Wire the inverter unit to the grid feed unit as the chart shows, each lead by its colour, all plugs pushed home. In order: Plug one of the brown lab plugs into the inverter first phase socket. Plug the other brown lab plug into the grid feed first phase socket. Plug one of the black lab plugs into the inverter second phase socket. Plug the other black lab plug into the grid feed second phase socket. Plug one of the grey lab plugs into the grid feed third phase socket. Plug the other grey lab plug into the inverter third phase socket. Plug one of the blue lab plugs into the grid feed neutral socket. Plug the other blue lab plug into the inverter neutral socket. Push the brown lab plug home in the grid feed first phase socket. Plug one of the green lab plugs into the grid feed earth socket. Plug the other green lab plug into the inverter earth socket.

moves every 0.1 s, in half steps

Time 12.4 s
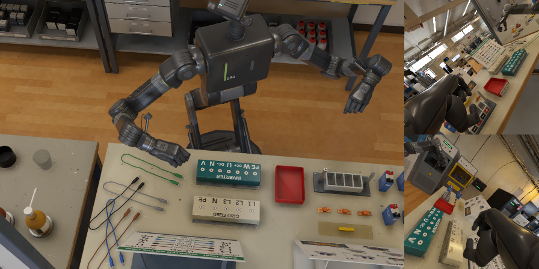C558 R483864450541591488587458475010t517529607i518565608m506544574r490540566l479539559e421878515 L649864506475591466553542573010t517471606i518435607m506457574r490460566l478461559e654887584

R505518475511506502500
R511534453519510505500
R514548434526514507500
R518562423530516509500
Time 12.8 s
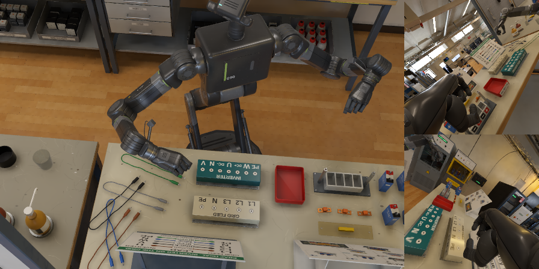C558 R484870443538593496587463466010t517529607i518565608m506544574r490540566l479539559e421874511 L649864506475591466553542573010t517471606i518435607m506457574r490460566l478461559e654887584

R518566421530518509500
R514558434524516508500
R509540453518512507500
R506522477 L502498500500502500500
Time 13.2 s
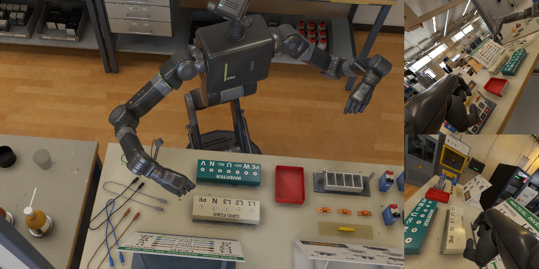C558 R487881431533594509584475453010t517529607i518565608m506544574r490540566l479539559e424872502 L649864506475591466553542573010t517471606i518435607m506457574r490460566l478461559e654887584

L500498502
hold
R500498500
hold
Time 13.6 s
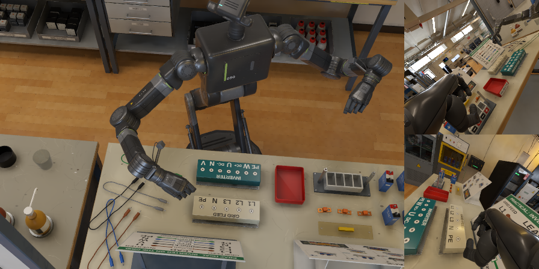C558 R487882430532594509584476451010t517529607i518565608m506544574r490540566l479539559e425872501 L649864506474591466554542573010t517471606i518435607m506457574r490460566l478461559e654887584

B499498500
B495493501
B489484503
B483475505
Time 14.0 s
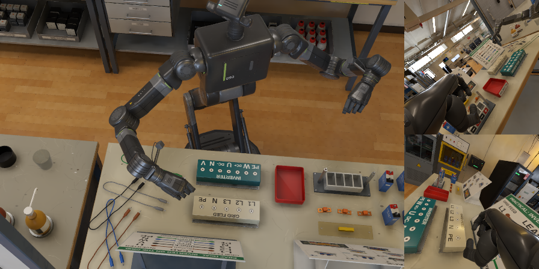C558 R486882430532594510584477452010t517529607i518565608m506544574r490540566l479539559e422872501 L647865507474591467553542573010t517471606i518435607m506457574r490460566l478461559e650887586

B477466507
B472459508
B468452510
B465447511
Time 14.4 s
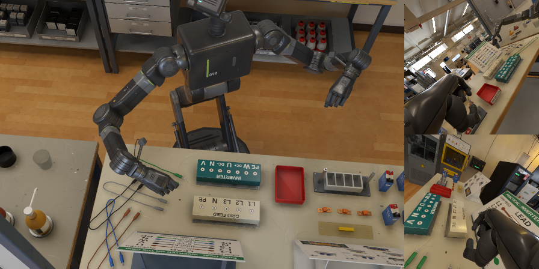C558 R469882434532594510585476454010t517529607i518565608m506544574r490540566l479539559e404872504 L628864515475591466552542574010t517471606i518435607m506457574r490460566l478461559e631887593

B463444511
B461442511
L500498500 B461441511
B462443511
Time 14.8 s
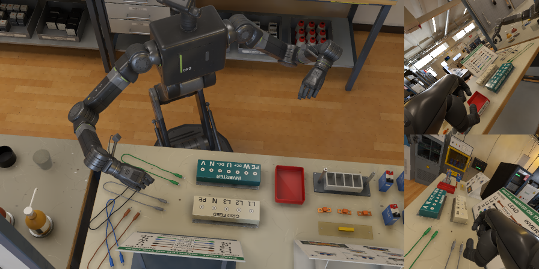C558 R445882440531594511587476456010t517529607i518565608m506544574r490540566l479539559e379872507 L602864525476591465549542576010t517471606i518435607m506457574r490460566l478461559e602887604

B463445511
B466450510
B470455509
B475462508
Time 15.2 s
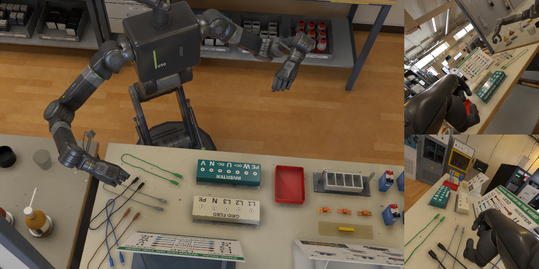C558 R423882444532594512588476459010t517529607i518565608m506544574r490540566l479539559e356872509 L577864534478591464547542577010t517471606i518435607m506457574r490460566l478461559e576887612

B480470506
B485478504
B491487502
hold
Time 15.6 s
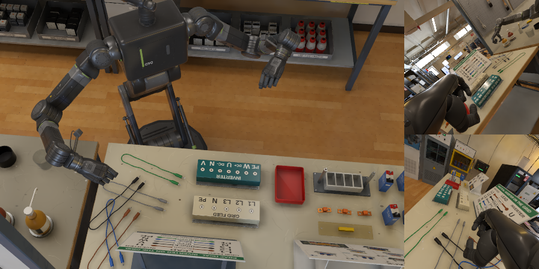C558 R413882445531594512589476460010t517529607i518565608m506544574r490540566l479539559e345872509 L566864537478591464546542578010t517471606i518435607m506457574r490460566l478461559e564887616

hold
hold
hold
hold
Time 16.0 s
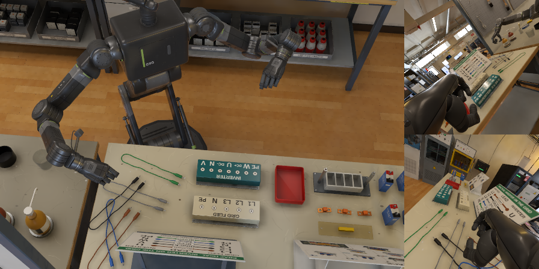C558 R414882445531594513589476460010t517529607i518565608m506544574r490540566l479539559e345872509 L567864537478591464546542578010t517471606i518435607m506457574r490460566l478461559e564887616

hold
hold
hold
hold
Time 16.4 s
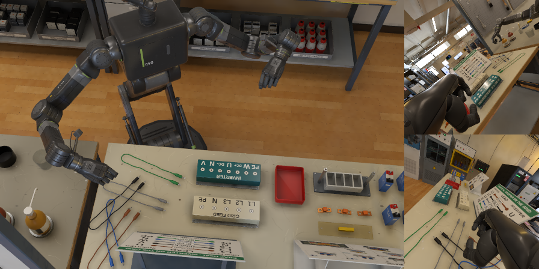C558 R414882445531594513589476460010t517529607i518565608m506544574r490540566l479539559e345872509 L567864537478591464546542578010t517471606i518435607m506457574r490460566l478461559e564887616

R506510491504502501500
R512526477509504504500
R520550457518510507500
R526566444522512508500
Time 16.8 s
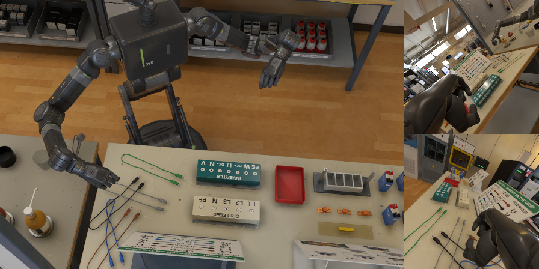C558 R416887441529594517588481457010t517529607i518565608m506544574r490540566l479539559e348873506 L567864537478591464546542578010t517471606i518435607m506457574r490460566l478461559e564887616

R527578436526514509500
R525582436526514509500
R521584441522514510500
R521584447518512509500
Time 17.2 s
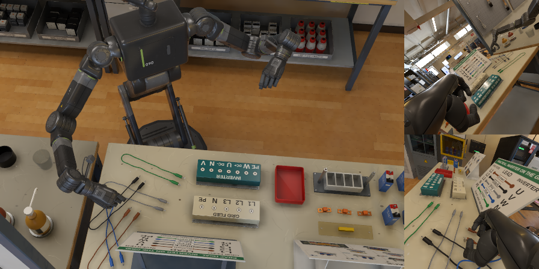C558 R420902430526592531584494447010t517529607i518565608m506544574r490540566l479539559e362875497 L567864537478591464546542578010t517471606i518435607m506457574r490460566l478461559e564887616

R517580462511508506500
R514574477
R510558490500502502500
R507540495
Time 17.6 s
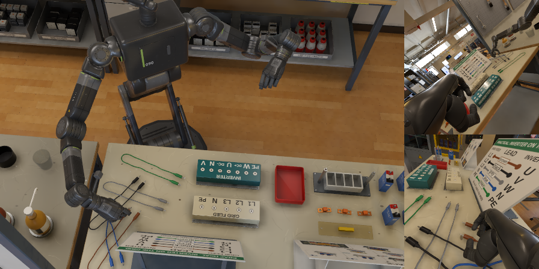C558 R424917425524590535583500444010t517529607i518565608m506544574r490540566l479539559e371877493 L567864537478591464546542578010t517471606i518435607m506457574r490460566l478461559e564887616

R502520498
R500506500
hold
hold
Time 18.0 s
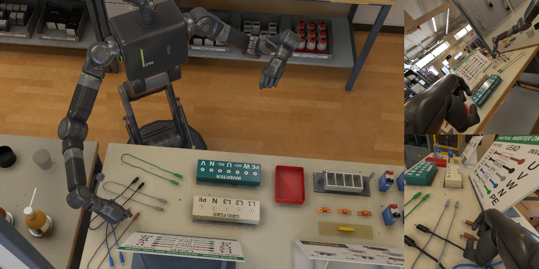C558 R424919424524591535583500444010t517529607i518565608m506544574r490540566l479539559e372878493 L567864537478591464546542578010t517471606i518435607m506457574r490460566l478461559e564887616

hold
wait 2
R500496502
hold
R498496500
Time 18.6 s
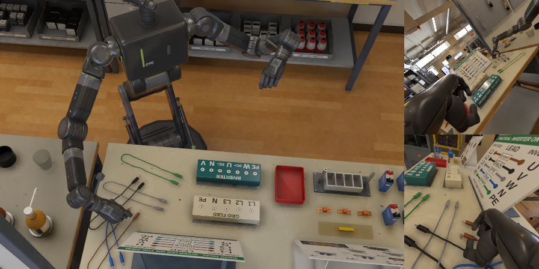C558 R424919424524591535582500443010t517529607i518565608m506544574r490540566l479539559e372878493 L567864537478591464546542578010t517471606i518435607m506457574r490460566l478461559e564887616

R498498500
hold
hold
R506506497500502500500t500505500i500495500
R511514494
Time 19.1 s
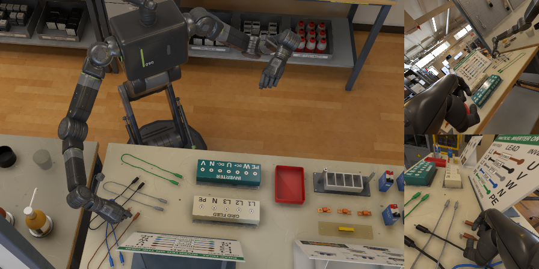C558 R424920424524591535582500443007t517531607i518563608m506544574r490540566l479539559e372878493 L567864537478591464546542578010t517471606i518435607m506457574r490460566l478461559e564887616

R513522493i500495500
R509524496t500502500i500496500
R504524497
R500522500t500501500
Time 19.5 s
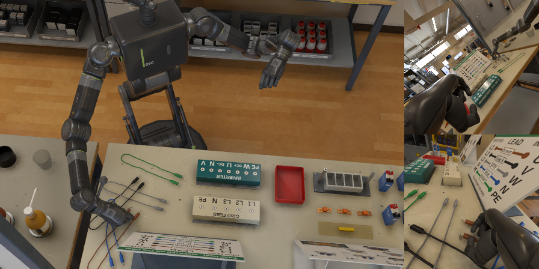C558 R426925423524591535582500443002t517534607i518559608m506544574r490540566l479539559e375879492 L567864537478591464546542578010t517471606i518435607m506457574r490460566l478461559e564887616

R498518500t500499499i500498499
R501516504t501503497i501495497m500500498r500500498l500500499
R505510507t500499500i500499500m500500501r500500499l501500500
R509506513t500503499i500497499m500500499r500500499l500500499
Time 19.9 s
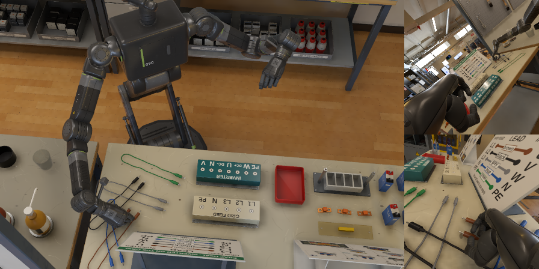C558 R427927423524591534582500443001t518534606i518557607m506543573r490540565l479539559e376880493 L567864537478591464546542578010t517471606i518435607m506457574r490460566l478461559e564887616

R511506516m500500498r500501498l500500498
R509504517t500504499i501495498m500500497r500500497
R506500511t501505498m500500497l501500497
Rm500500497r500500497
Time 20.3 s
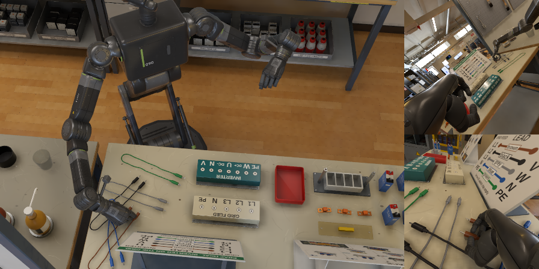C558 R428928426524591534582500443001t518534606i519557608m506544570r490540563l479539556e375881495 L567864537478591464546542578010t517471606i518435607m506457574r490460566l478461559e564887616

Rm500500497r500500497l501501498
Rt500503499i500497499m500500497l500501498
Rr500501498
Rr499501499
Rt500502499i500498499m500500501r499501500l500500501
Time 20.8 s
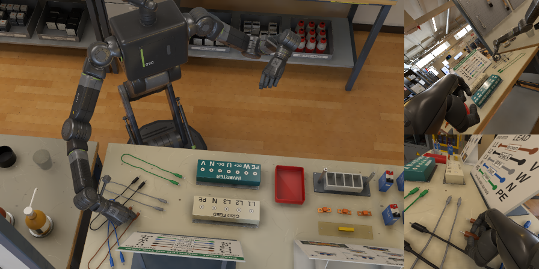C558 R428928426524591535582500443001t518534606i518557608m506544567r490541560l479540554e375881495 L567864537478591464546542578010t517471606i518435607m506457574r490460566l478461559e564887616

R498496500t500499500i500502500m500500502r500500502
R498494500t500496500i499506500m500501504r500498503l501498503
R498492498t500495501i499507500m500501504r500498504l501498503
R496494499500498500500i499506500m500501504
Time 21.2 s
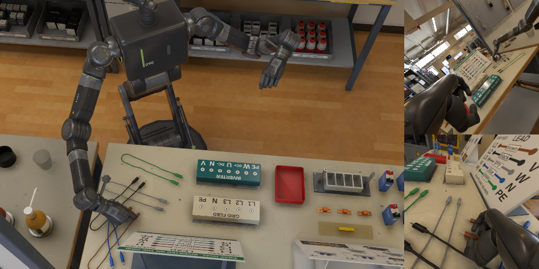C558 R428927426524591535582500443009t518530607i518563608m506544571r490539563l479538557e374881495 L567864537478591464546542578010t517471606i518435607m506457574r490460566l478461559e564887616

R494498499t500498500r500500502l500500502
R494506503
R493512505m500499501r500501501
R493514505r500501501l500501501
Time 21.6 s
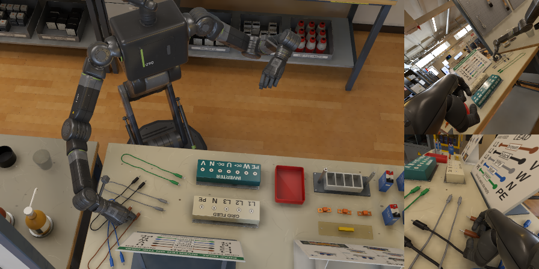C558 R427928426524591535583500444010t518529606i517565608m506544573r490540565l479538559e374881495 L567864537478591464546542578010t517471606i518435607m506457574r490460566l478461559e564887616

R494510503m500499501r500501501
R498506502500498500500
R498506502r500500501
hold
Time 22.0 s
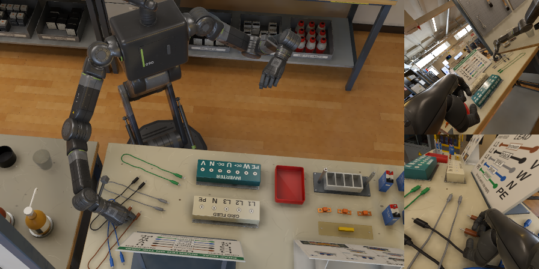C558 R427929426524591535583500444010t518529606i518565607m507543574r490540566l479539559e375881495 L567864537478591464546542578010t517471606i518435607m506457574r490460566l478461559e564887616

hold
Rt499503500i500497500
Rt499505500i500495500
hold
Ri500495500
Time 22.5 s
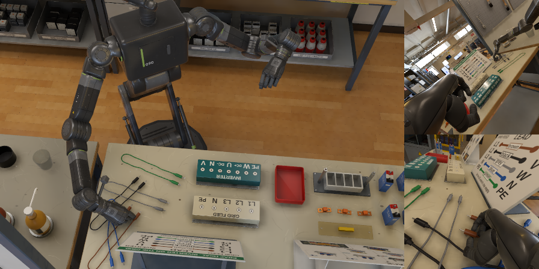C558 R426929426524591535583500444006t518532606i518561607m507543574r490540566l479539559e374881495 L567864537478591464546542578010t517471606i518435607m506457574r490460566l478461559e564887616

Ri500495500
hold
Rt499503500i500500501
Rt500503498i501496498r500500499
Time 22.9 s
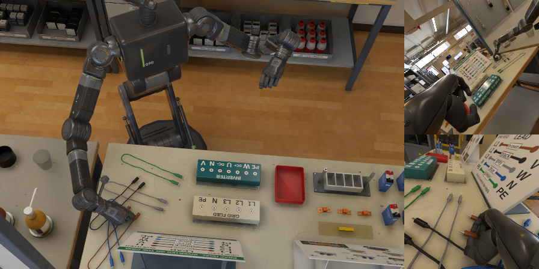C558 R426929426524591535583500444003t518533606i518558608m507543574r490540566l479539559e374881495 L567864537478591464546542578010t517471606i518435607m506457574r490460566l478461559e564887616

Rt501510495i502490495m500500497r500500497l500500498
Rt501516491i503484490l501500497
Rt501517491i503484491m500500497r500500497
Rm500500497r500500497l501501498
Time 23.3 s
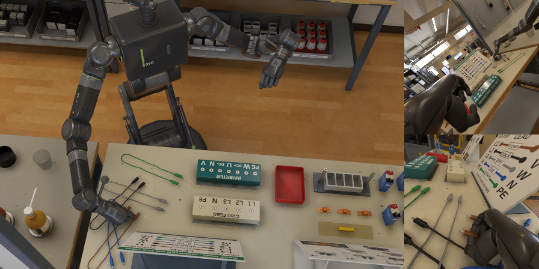C558 R426929426524591535583500444001t519534605i519556607m507543571r490540563l479539557e374881495 L567864537478591464546542578010t517471606i518435607m506457574r490460566l478461559e564887616

Rm500500497r500500497l501500498
Rt501517491i503484491m500500497r500500497l500500498
Rm500500497r500500497l500500498
hold
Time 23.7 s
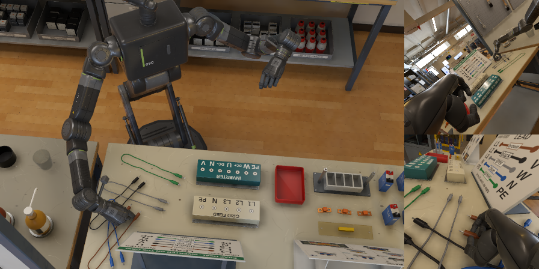C558 R426929426524591535583500444000t518534606i519556607m507544567r490540560l479540554e375881495 L567864537478591464546542578010t517471606i518435607m506457574r490460566l478461559e564887616

Rt501518490i503484490m500500497r500501497l500501498
R500500500
R500490500
R500474502m500501498r499501499l500501499
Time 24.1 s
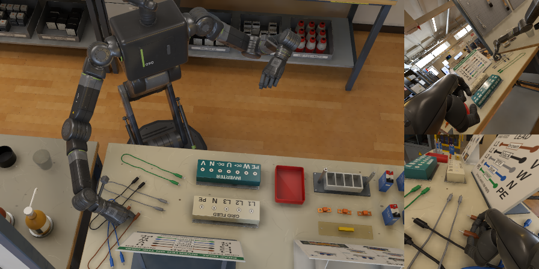C558 R426929426523591535583500444000t518535606i519556608m507544564r490541557l479541552e374881495 L567864537478591464546542578010t517471606i518435607m506457574r490460566l478461559e564887616

R500458502t501516491i502485491l500501499
R498452502t501511494i501489494m500501498r500501499l500501498
R498454500t501508496i501492496m500501499r500501499
R500466500
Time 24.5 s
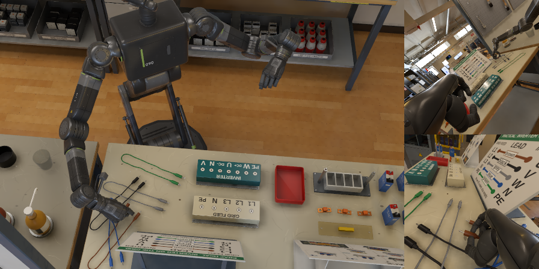C558 R426921426523591535583500444001t517534606i519556608m507545562r490542556l478542551e372880494 L567864537478591464546542578010t517471606i518435607m506457574r490460566l478461559e564887616

R500480500r500502499
hold
hold
hold
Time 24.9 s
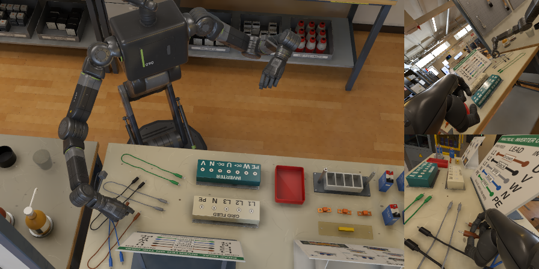C558 R427919426523591535583500444001t518534606i520556608m507545562r490543555l478542550e372879494 L567864537478591464546542578010t517471606i518435607m506457574r490460566l478461559e564887616

hold
hold
R498480502496498499500
R496456503491496498500
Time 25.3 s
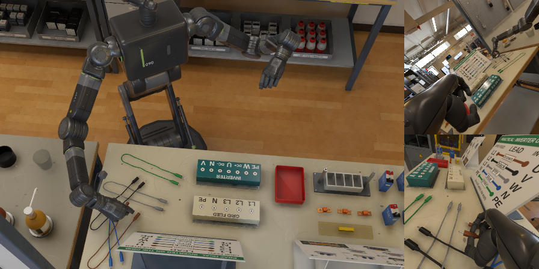C558 R427918426524591535583500445001t518534606i520556608m507545562r490543555l478542550e372879494 L567864537478591464546542578010t517471606i518435607m506457574r490460566l478461559e564887616

R492422501487492496500
R490400502483488495500
R490384502478484494500e470466493
R491380506478484492500
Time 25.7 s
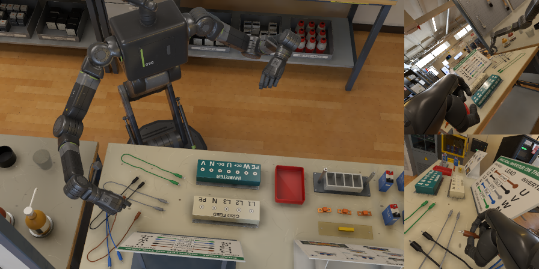C558 R425901426524593526587491451001t518534606i520556608m507545562r490543555l478542550e367875494 L567864537478591464546542578010t517471606i518435607m506457574r490460566l478461559e564887616

R492380512478484492500
R494380520478484492500
R497382525478484494500
R497380527478484494500l500500501
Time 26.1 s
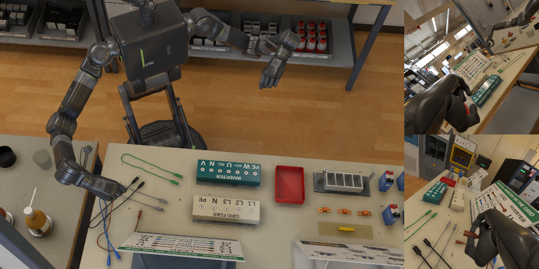C558 R424879429527595515591480462001t518534606i520556608m507545562r490543555l478542550e362869493 L567864537478591464546542578010t517471606i518435607m506457574r490460566l478461559e564887616

R497382529478484494500
R497380529478484492500
R498382531478484492500
R496382531478484494500
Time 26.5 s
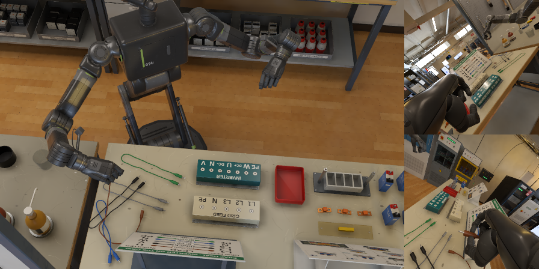C558 R424856433530595504593472475001t518534606i520556608m507545562r490544555l478542551e361863491 L567864537478591464546542578010t517471606i518435607m506457574r490460566l478461559e564887616

R498386535478484494500
R504390540478484494500
R512404555478484492500
R519418570480484492500
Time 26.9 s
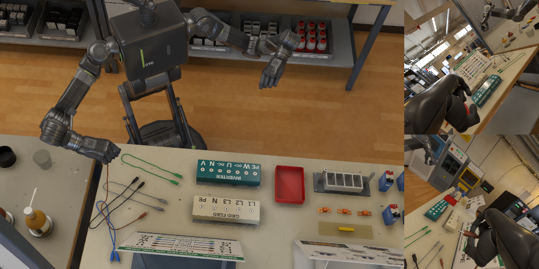C558 R424836441534594493593465490001t518534606i520556608m507545562r490544555l478542551e361856488 L567864537478591464546542578010t517471606i518435607m506457574r490460566l478461559e564887616

R525430581480486494500
R528436584480486494500
R528442582480486494500
R526450574485488495500t502510495i501491495
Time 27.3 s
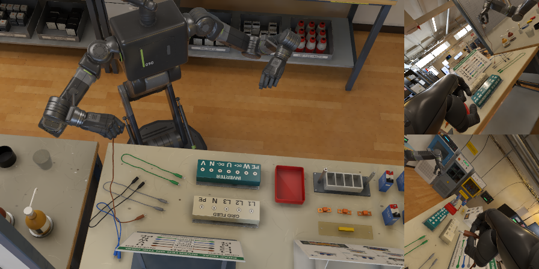C558 R429823456539591484592461503001t518534606i520556608m507545562r490544555l478542551e361854488 L567864537478591464546542578010t517471606i518435607m506457574r490460566l478461559e564887616

R523456565487490494500t502509496i501492496
R521460555489490496500
R518464550489490496500
R517464548489490496500
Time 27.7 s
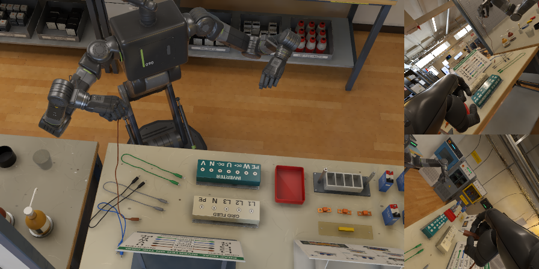C558 R433816467543588480590459513001t519534607i520556608m507545562r490544555l478542551e362852486 L567864537478591464546542578010t517471606i518435607m506457574r490460566l478461559e564887616

R515466548489492496500
R516470544489492496500
R523484536489492496500
R533502524489492496500
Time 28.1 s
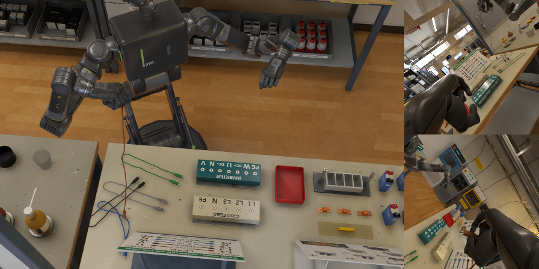C558 R437810475547585475588458521001t519534607i520556608m507545562r490544555l478542551e365849485 L567864537478591464546542578010t517471606i518435607m506457574r490460566l478461559e564887616

R552530508485490497500
R571554497481486495500
R584572490478484494500
R587576488478484492500
